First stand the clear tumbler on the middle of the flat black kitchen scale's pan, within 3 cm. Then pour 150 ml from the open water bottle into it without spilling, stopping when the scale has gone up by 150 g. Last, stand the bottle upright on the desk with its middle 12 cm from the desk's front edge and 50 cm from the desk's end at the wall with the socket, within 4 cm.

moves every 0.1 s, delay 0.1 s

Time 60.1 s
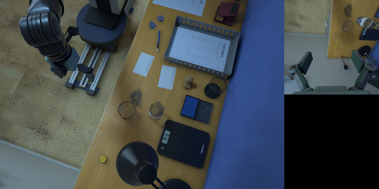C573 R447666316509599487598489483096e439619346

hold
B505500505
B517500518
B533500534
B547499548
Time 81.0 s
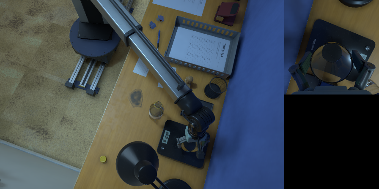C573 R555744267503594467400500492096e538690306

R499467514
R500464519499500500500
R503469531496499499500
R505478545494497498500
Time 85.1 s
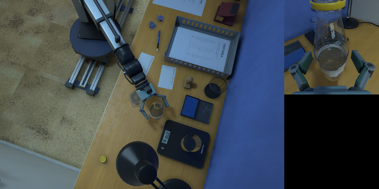C573 R518738302549535420415500447096e477714368

R500500500500500500460
R500500500500500500460
R500500500500500500460
R500500500500500500478
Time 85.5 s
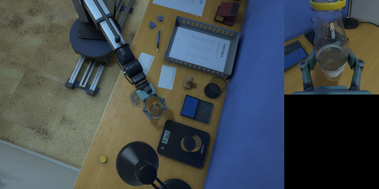C573 R518738302549534420415500447063e477714368

hold
hold
R500494500
R500484500
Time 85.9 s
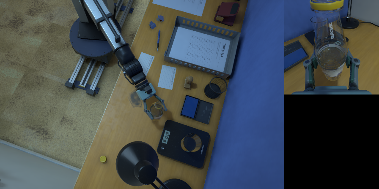C573 R518738302549534420415500447060e477714368

R500476500
R500474500
R500481500
hold
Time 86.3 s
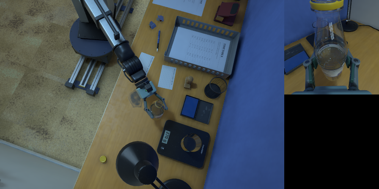C573 R518731302549535420415500447060e477708368

hold
hold
R500499499
R501500492500499504500
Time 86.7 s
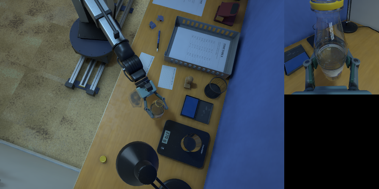C573 R518729302549535420415500447060e477706368

R502502484500498508500
R503504477500497514500
R503505475500496518500
R503504475500495521500
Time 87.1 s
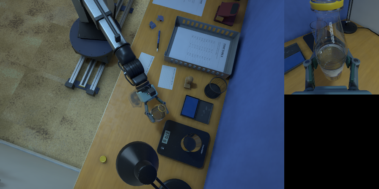C573 R519730296547540421417491445060e479705363

R503503476500494522500
R502503478500494522500
R502503480500494522500
R502503481500494522500
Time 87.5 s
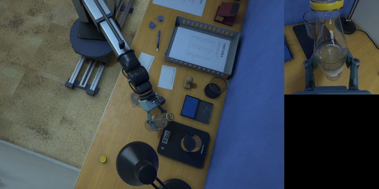C573 R520732287540552425426470440060e484701353

R502502481500494522500
R502503481500495522500
R501503481500495522500
R502503481500495523500
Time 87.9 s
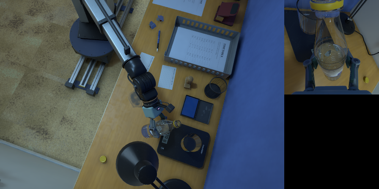C573 R521733281530561427441452435060e490697345

R502502481500494523500
R502502480500494522500
R502502479500494522500
R501502478500495522500
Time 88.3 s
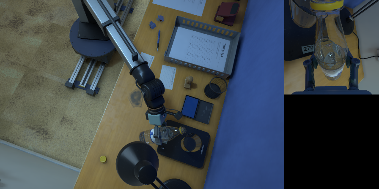C573 R522735274518568429462438431060e497695337

R502503477500495522500
R502503477500495520500
R502503477500495517500
R502502480500496513500
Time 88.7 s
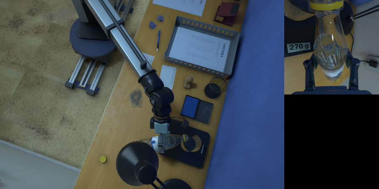C573 R522736265504571430483431430060e506695328

R502502483500498510500
R501500489500499506500
R501500495
hold
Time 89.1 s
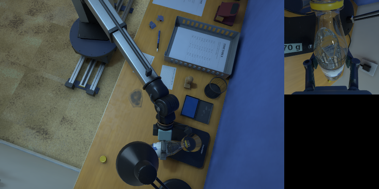C573 R523737260498571430493430429060e510695321

hold
hold
R499495501499500505500
R498491501498500510500
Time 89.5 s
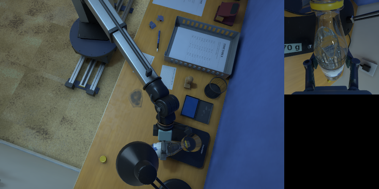C573 R523737260498571430493430429060e510695321

R498488500497500513500
R499489500497500513500
R499490500498500511500
R499491500498500509500
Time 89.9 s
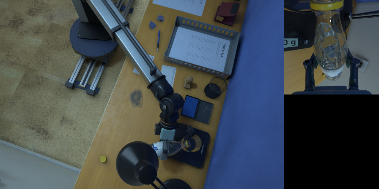C573 R522733260488568428503427431060e514694322

R499493500499500507500
R500495500499500505500
hold
hold
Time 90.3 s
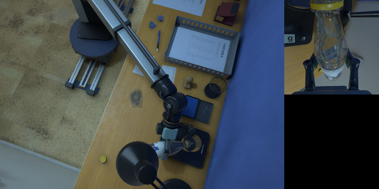C573 R522731260483566427509427432060e517693322

R500499501
hold
hold
hold
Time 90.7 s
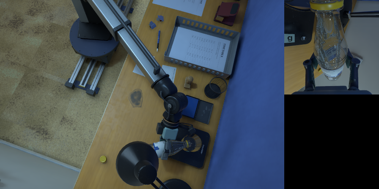C573 R522731260483566427510427432060e518693322

hold
hold
hold
hold
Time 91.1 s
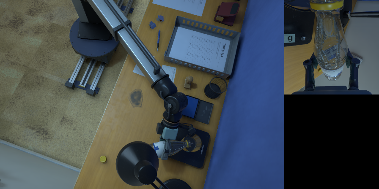C573 R522731260483566427509427432060e518693322

hold
R500498500500500502500
R500496500499500503500
R500495500499500504500
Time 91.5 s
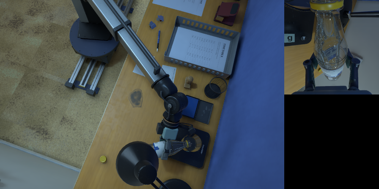C573 R522731260482565427510427432060e518693322

R500495501499500504500
hold
R500498501500500502500
hold
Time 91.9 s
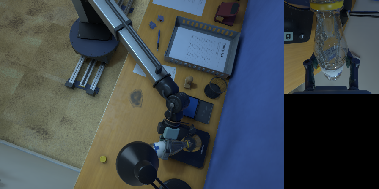C573 R522730260480564426513427433060e519693322

R500499500
hold
hold
hold
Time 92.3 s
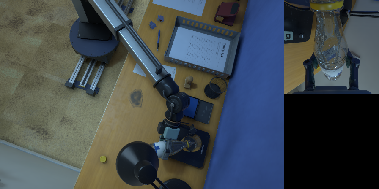C573 R522730260479564426514427433060e520693322

hold
hold
hold
hold
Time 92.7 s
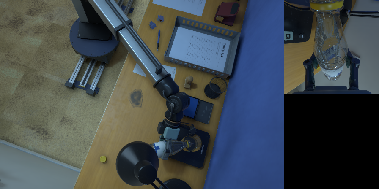C573 R522730260479564426514427433060e520693322

R500498500499500501500
R500498500499500502500
R500497501499500503500
R500497501500500503500
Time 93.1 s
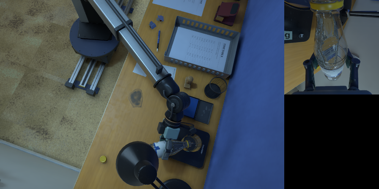C573 R522729260478563426515427434060e520693323

hold
hold
R500499500
hold
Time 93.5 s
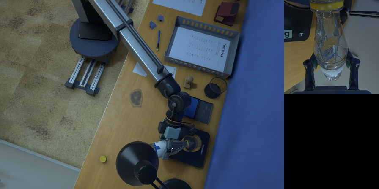C573 R522729260477563426516427434060e521693323

hold
hold
hold
hold
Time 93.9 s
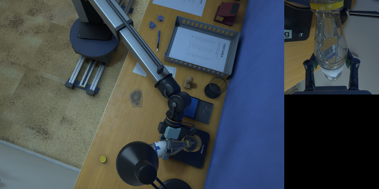C573 R522729260477563426516427433060e521693323

hold
hold
hold
hold
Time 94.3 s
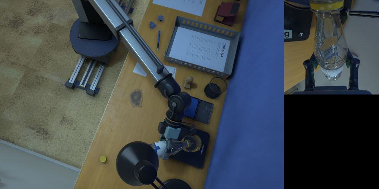C573 R522729260477563426516427433060e521693323

hold
hold
hold
hold
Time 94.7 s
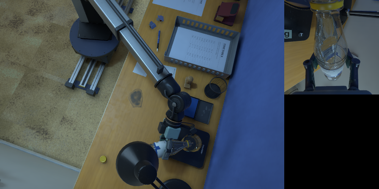C573 R522729260477563426516427433060e521693323

hold
hold
hold
R500500500
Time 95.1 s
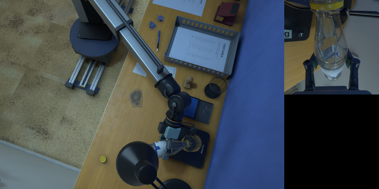C573 R522729260477563426516427433060e521693323

R500504500500500496500
R500508500501500491500
R500512500503500486500
R500514500503500483500
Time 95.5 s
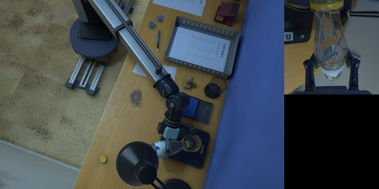C573 R522731260481565426511427433060e520693323

R501513501503500484500
R501511501502500488500
R501506500502500493500
hold
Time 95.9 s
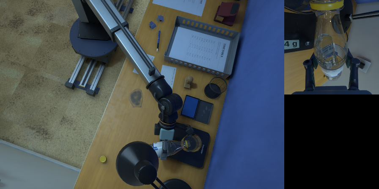C573 R522735260493569428498428431060e513695322

R500500500
hold
hold
hold
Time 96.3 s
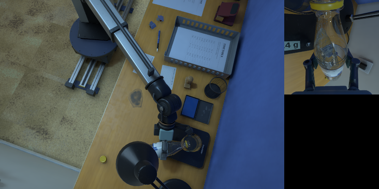C573 R523736260494570429497429430060e512695321

hold
hold
hold
hold
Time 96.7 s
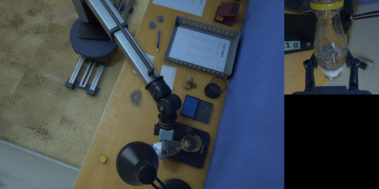C573 R523736260494570429497429430060e512695321

R495498510499501497500
R490497521499502492500
R485496531499503486500
R484495535500505482500
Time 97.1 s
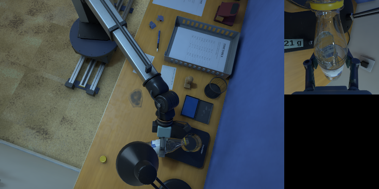C573 R521735264497570429492429430060e510695324

R484494534500506480500
R486492532499506479500
R486493529499506478500
R487495528499506478500
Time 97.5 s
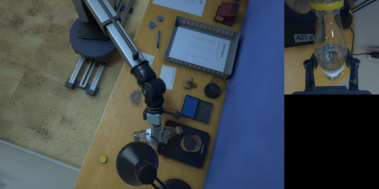C573 R515733276509569428470433432060e498693337

R488497526499506478500
R488498526499506478500
R489498526499506478500
R488499525500506478500
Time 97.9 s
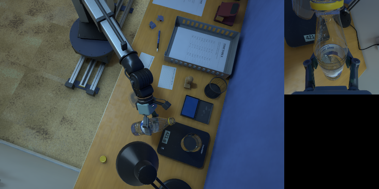C573 R511732285522563426448443436060e487694347

R488499525500506479500
R488500525499506479500
R488500526499506478500
R488500527499506478500
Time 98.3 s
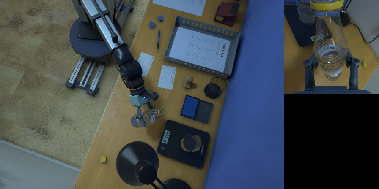C573 R507732294532556423430459441060e477698358

R487500528499506478500
R486500529499506479500
R484501532499506478500
R483501535499506479500
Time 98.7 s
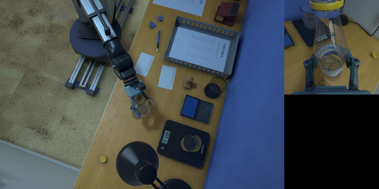C573 R502732304540545420418480447060e468703370

R480503541500505482500
R479504543500504486500
R482508537500502491500
R487511527
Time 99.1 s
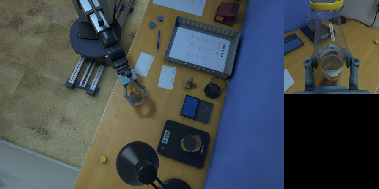C573 R495733318544535417412498452060e460708385

R493513514
R497513506
R499509502
hold
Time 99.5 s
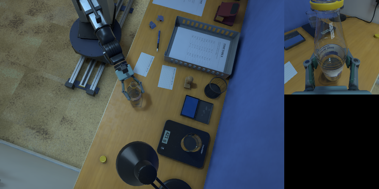C573 R493738323545534417412500452060e456712392

hold
R500501500
hold
hold
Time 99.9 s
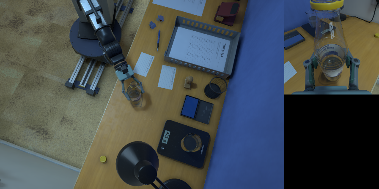C573 R493738323545534417412500452060e456713392

hold
hold
R500500500
hold
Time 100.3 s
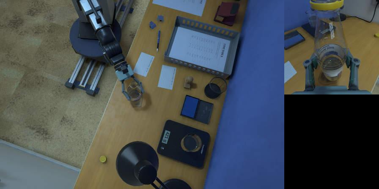C573 R493738323545534417412500452060e456713392

hold
hold
R500500500500500500536
hold
